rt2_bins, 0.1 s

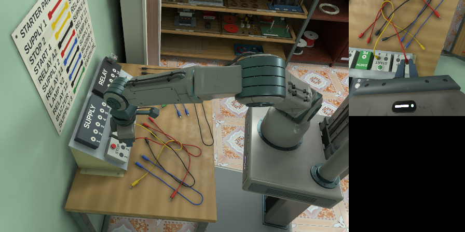R 569 192 959, -3 -1 -100, -33 94 0, 10. Base. Camera 366 653 1692, 9 -63 -77, -98 -20 6

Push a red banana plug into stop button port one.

0 133 128 119 127 130 118 255 128 128 128
